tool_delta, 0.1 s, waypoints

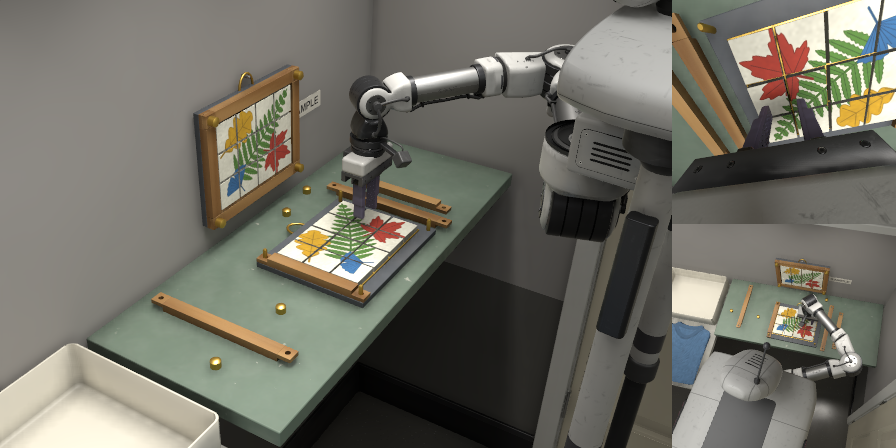R 70 765 1300, 0 100 -1, -54 -2 -84, 36. Base. Camera 827, 1 53 85, 100 -2 0

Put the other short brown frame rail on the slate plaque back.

R495402499500500499500 B500500500
